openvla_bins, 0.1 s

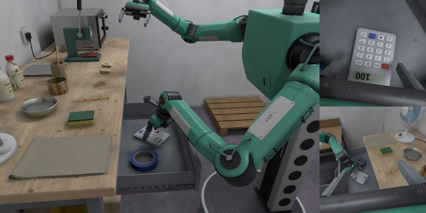R -126 -400 1098, -15 81 -57, -99 -17 2, 110. L -30 113 1066, -35 67 66, 58 -39 71, 110. Camera 658, 1 -87 -49

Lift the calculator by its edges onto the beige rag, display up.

128 128 128 128 128 128 255 127 129 129 128 128 128 253
